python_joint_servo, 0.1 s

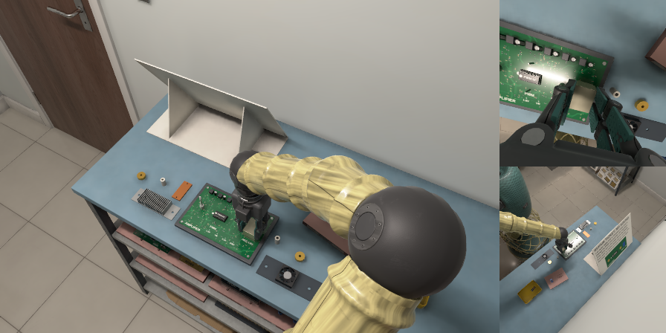R joints 147 23 24 117 -45 -48 61, 645 -172 60, 0 0 -100, -30 -95 1, 33. Torso joints 523. Base. Camera 129 -306 997, 59 15 -79, 22 -98 -3
arm.servo_j([2.566, 0.398, 0.418, 2.048, -0.786, -0.830, 1.073])
arm.gripper.move(0.033)
torso.move(0.523)
base.move(0.000, 0.000, 0.000)

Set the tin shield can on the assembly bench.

arm.servo_j([2.567, 0.399, 0.419, 2.046, -0.784, -0.833, 1.071])
arm.gripper.move(0.000)
